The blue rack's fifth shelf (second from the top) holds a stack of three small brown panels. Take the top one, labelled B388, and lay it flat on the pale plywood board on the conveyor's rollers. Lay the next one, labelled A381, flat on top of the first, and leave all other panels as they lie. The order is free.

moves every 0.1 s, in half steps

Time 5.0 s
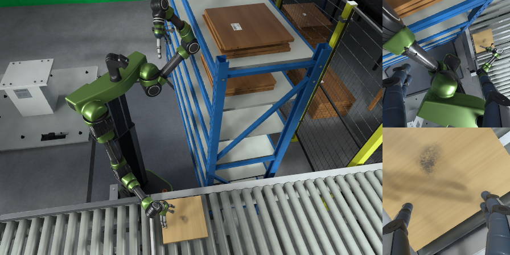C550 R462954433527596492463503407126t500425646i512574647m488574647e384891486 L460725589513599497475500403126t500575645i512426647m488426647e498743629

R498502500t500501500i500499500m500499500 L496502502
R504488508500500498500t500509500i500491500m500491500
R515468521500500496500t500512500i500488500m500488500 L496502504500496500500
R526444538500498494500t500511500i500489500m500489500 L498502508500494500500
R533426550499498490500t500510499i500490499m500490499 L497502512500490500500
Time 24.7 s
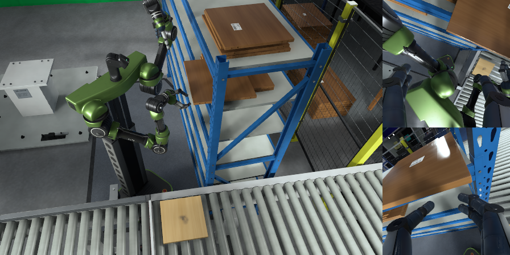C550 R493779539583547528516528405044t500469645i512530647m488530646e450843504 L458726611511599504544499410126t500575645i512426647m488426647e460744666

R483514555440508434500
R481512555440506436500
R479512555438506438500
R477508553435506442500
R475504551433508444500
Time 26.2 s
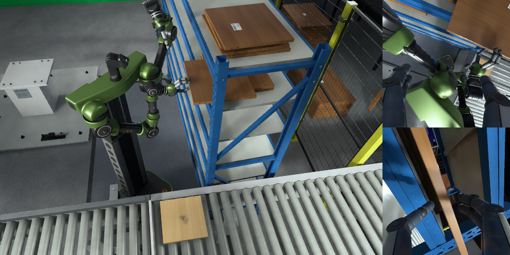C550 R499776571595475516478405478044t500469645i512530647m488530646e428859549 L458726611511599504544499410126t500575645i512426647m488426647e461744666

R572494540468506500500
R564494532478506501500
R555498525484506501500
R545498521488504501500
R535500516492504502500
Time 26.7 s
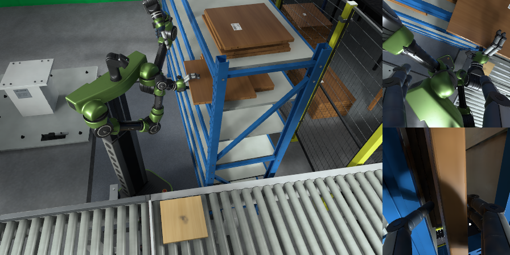C550 R512775578596478516479402494044t500469645i512530647m488530646e431852552 L458726611511599504544499410126t500575645i512426647m488426647e460744666

R525498512494502502500
R516500507
hold
hold
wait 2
Rt500504501i500499501m500499501
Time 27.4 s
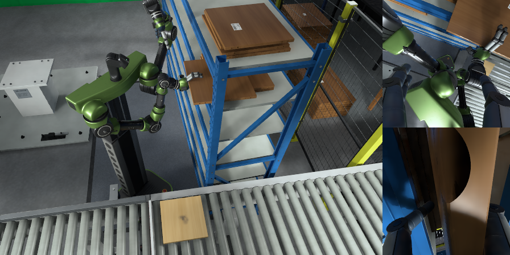C550 R516775580597479515479402496044t500469645i512530647m488530646e432850553 L458726611511599504544499410126t500575645i512426647m488426647e460744666

Rt500518503i500495504m500493503
Rt500540501i500488507m500486508
Rt500557491i500483507m500482508
Rt500559481i500485505m500484505
Rt500557475
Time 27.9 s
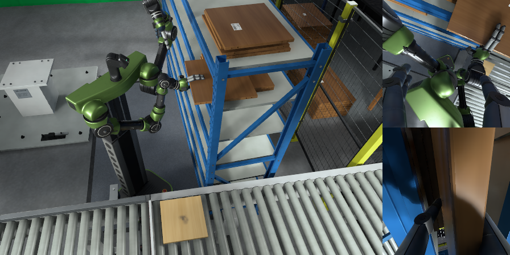C550 R516777580597483516483402497016t500486656i512519656m488519656e432850553 L458726611511599504544499410126t500575645i512426647m488426647e460744665

Rt500554474
Rt500555471m500490499
Rt500558468
Rt500563462i500492499m500488498
Rt500563461i500491499m500489498
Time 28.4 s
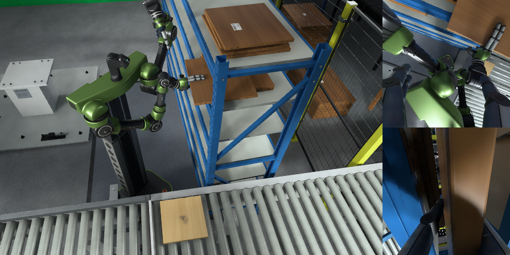C550 R516776580598485516486401497012t500489655i512520657m488518657e433848553 L458726611511599504544499410126t500575645i512426647m488426647e460744666

Rt500565459i500489499m500488498
Rt500564460i500486498m500486497
Rt500565458i500484497m500485497
Ri500481496m500484497
Rt500566457i500481496m500482496
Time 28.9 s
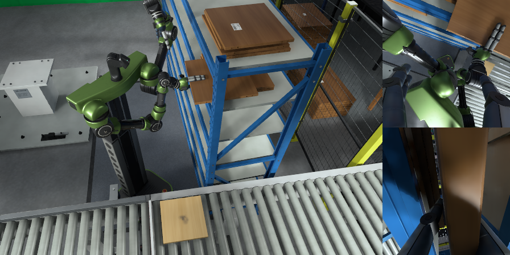C550 R516776580598486516486401497012t500489655i512518657m488518657e433848553 L459726611511599504544499410126t500575645i512426647m488426647e460744666

Ri500480496m500481496
Rt500567455i500479495m500480495
Rt500567456i500478495m500479495
Rt500568454i500477494m500478494
Rt500568455i500476494m500476494
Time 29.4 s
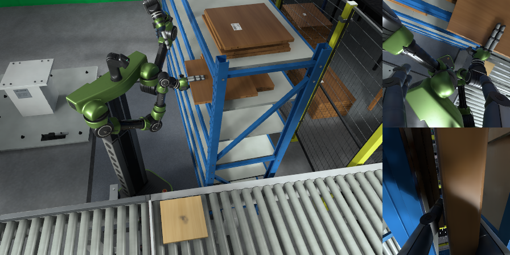C550 R516776580598485516486401497011t500489655i512517657m488517657e433848553 L459726611511599504544499410126t500575645i512426647m488426647e460744666

Rt500569453i500475493m500475493
Ri500475493m500474492
Rt500570451i500474492m500473492
R490482501503498480500t500570452i500473492m500471491
R486470507504494474500t500571451i500471491m500470490
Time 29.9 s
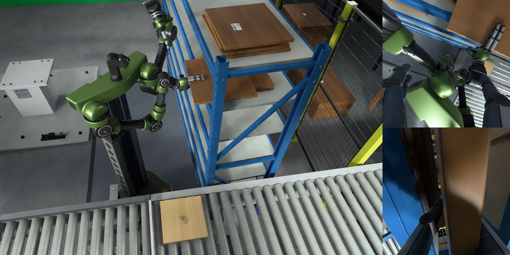C550 R516776580598485516485401497011t500487655i512516657m488516657e433848553 L459726611511599504544499410126t500575645i512426647m488426647e460744666

R479458513506490466500t500570452i500470490m500469490
R477442517509486456500t500571451i500469489m500469489
R473440516511484451500t500571452i500468489m500468488
R471442514511482447500t500572451i500467488m500467488
R468460504513482445500t500572452i500466487m500466487
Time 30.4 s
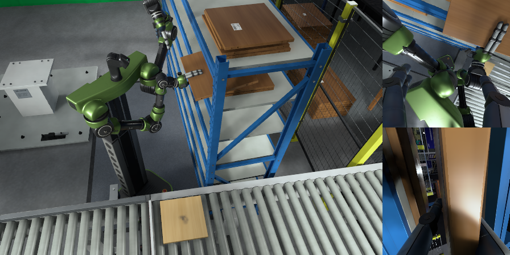C550 R512766583591466524468406491011t500486656i512514657m488514656e432851553 L459726611511599504544499410126t500575645i512426647m488426647e460744666

R464480494516482443500t500572451
R455516477518488443500t500572452i500465486m500465486
R444552464517494445500t500572451i500464486m500464486
R430582462517502449500t500572452i500463485
R418594465515508457500t500572451m500463485
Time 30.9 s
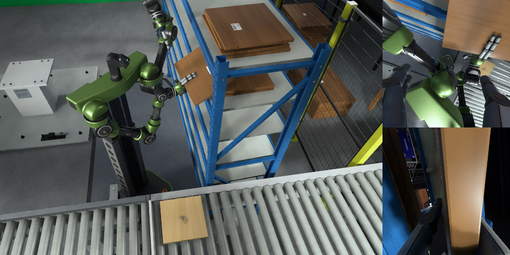C550 R503773579575439526443421480011t500486656i512514656m488514656e419871541 L459726611511599504544499410126t500575645i512426647m488426647e460744666

R407598476512512463500t500572452i500462484m500462484
R405596484510516469500t500572451i500461483m500461484
R402596490508518472500t500572452i500460483m500461483
R400592490506516474500t500572451m500460483
R395586488505514478500t500572452i500459482m500459482
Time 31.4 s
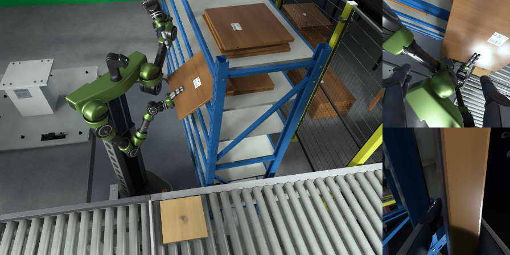C550 R484796575568428516430430484011t500485656i512513656m488513656e390890527 L458726611511599504544499410126t500575645i512426647m488426647e460744666

R389580483505510480500t500573450
R383574481t500572452i500458481m500458481
R379566479503502486500t500573450
R375558476503498490500t500573452i500457480m500458481
R375554472502496492500t500574450m500457480
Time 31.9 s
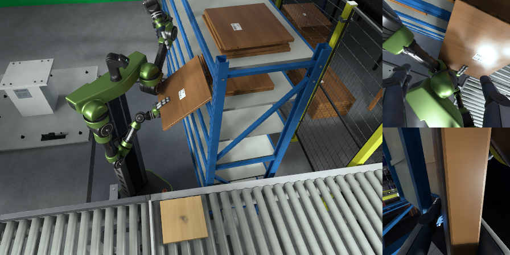C550 R460815571567427512428432486011t500484656i512512656m488512656e366895507 L458726610511599504544499410126t500575645i512426647m488426647e461744665

R380554465500496492500t500574451i500457479
R389560453500500492500t500575450i500457479
R404568440502506492500t500575451m500458480
R420574425502512492500t500576450
R443576416503518490500t500576451i500458479m500458479
